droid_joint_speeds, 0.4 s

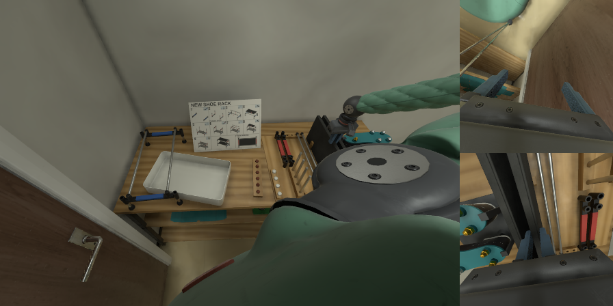R joints 58 113 -100 106 92 -49 27, 280 -854 1000, 0 -1 -100, 59 81 0, 16. L joints -56 34 -15 121 -18 -34 38, 154 298 697, 49 -6 -87, 21 98 5, 110. Torso joints 898. Base. Head -38 50. Camera 110 -52 1654, 51 -40 -76, -62 -79 0

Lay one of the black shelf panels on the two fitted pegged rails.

[0.01, 0.02, 0.02, 0.01, 0.02, -0.03, -0.02, 1.00, 0.00, 0.00, 0.00, 0.01, 0.00, 0.00, 0.00, 0.00, -0.002, 0.000, 0.000, 0.000, 0.00, 0.00]
